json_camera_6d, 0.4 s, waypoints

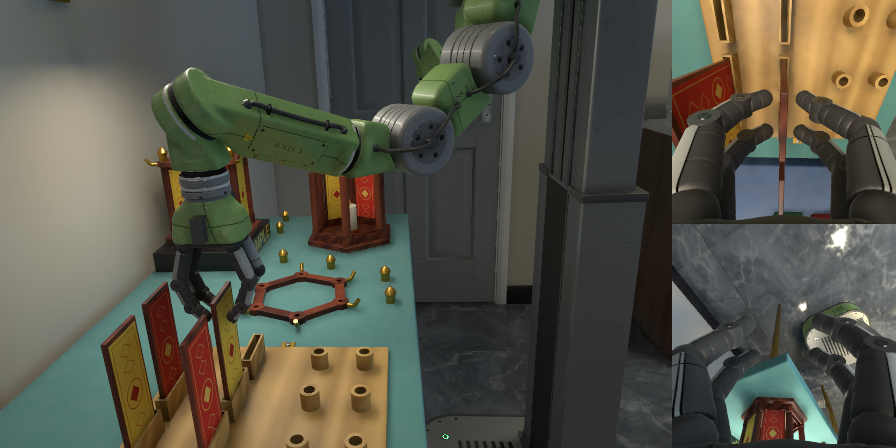R 296 -277 1632, 6 95 31, 85 12 -51, 51, tips 18 -33 147, 18 33 147, -18 32 146, -18 -32 146. L -148 107 669, 6 95 31, 99 -3 -12, 20, tips 18 18 147, 18 -18 147, -18 -18 147, -18 18 146. Base. Camera 455, -6 -95 -31
{"right": {"position": [0.296, -0.277, 1.632], "rotation": [0.521, -0.297, 0.800, 0.852, 0.115, -0.512], "gripper": 0.051, "thumb": [0.018, -0.033, 0.147], "index": [0.018, 0.033, 0.147], "middle": [-0.018, 0.032, 0.146], "ring": [-0.018, -0.032, 0.146]}, "left": {"position": [-0.148, 0.107, 0.669], "rotation": [0.108, -0.314, 0.943, 0.992, -0.026, -0.122], "gripper": 0.020, "thumb": [0.018, 0.018, 0.147], "index": [0.018, -0.018, 0.147], "middle": [-0.018, -0.018, 0.147], "ring": [-0.018, 0.018, 0.146]}, "base": [0.000, 0.000, 0.000]}

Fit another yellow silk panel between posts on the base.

{"right": {"position": [0.296, -0.277, 1.633], "rotation": [0.521, -0.298, 0.800, 0.852, 0.115, -0.512], "gripper": 0.051, "thumb": [0.018, -0.034, 0.147], "index": [0.018, 0.033, 0.147], "middle": [-0.018, 0.032, 0.146], "ring": [-0.018, -0.033, 0.146]}, "left": {"position": [-0.148, 0.107, 0.669], "rotation": [0.108, -0.313, 0.944, 0.992, -0.024, -0.121], "gripper": 0.011, "thumb": [0.018, 0.013, 0.147], "index": [0.018, -0.013, 0.147], "middle": [-0.018, -0.013, 0.147], "ring": [-0.018, 0.013, 0.146]}, "base": [0.000, 0.000, 0.000]}
